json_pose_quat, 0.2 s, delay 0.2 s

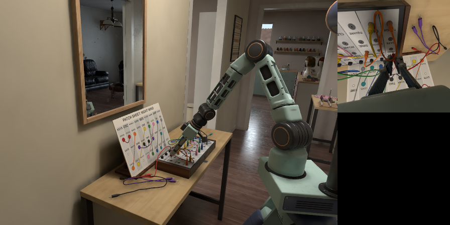R 486 -266 909, 54 -8 -83, 17 98 1, 10. Base. Camera 430 883 1450, 8 -96 -28, -100 -9 3
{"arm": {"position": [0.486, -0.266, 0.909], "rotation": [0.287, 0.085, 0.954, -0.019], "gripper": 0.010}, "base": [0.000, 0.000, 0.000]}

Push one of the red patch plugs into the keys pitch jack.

{"arm": {"position": [0.486, -0.267, 0.906], "rotation": [0.286, 0.084, 0.954, -0.022], "gripper": 0.000}}
